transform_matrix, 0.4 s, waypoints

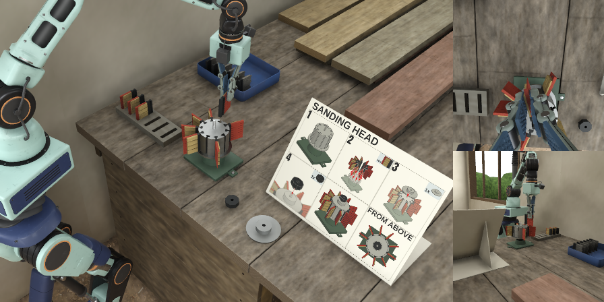R 493 -341 208, 0 2 -100, 6 -100 -2, 8. Base. Camera -579 -928 1105, 65 35 -68, 50 -87 3
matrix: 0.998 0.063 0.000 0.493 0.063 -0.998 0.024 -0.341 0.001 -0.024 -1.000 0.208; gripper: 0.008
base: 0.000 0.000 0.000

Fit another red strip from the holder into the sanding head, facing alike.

matrix: 0.998 0.060 0.010 0.493 0.060 -0.998 0.026 -0.340 0.011 -0.026 -1.000 0.184; gripper: 0.000
